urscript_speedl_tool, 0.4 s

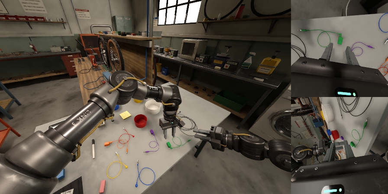R 286 476 336, -69 42 59, 32 91 -28, 28. L 145 526 356, 7 97 -25, -96 0 -28, 42. Base. Camera 602, 0 56 83, 100 0 0

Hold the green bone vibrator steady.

speedl(in_tool([0.000, 0.000, 0.000, 0.00, 0.00, 0.00]), a=5) # right
rq_move(190) # right
speedl(in_tool([-0.013, 0.005, 0.108, 0.02, 0.00, -0.06]), a=5) # left
rq_move(158) # left
set_base([0.000, 0.000, 0.000])
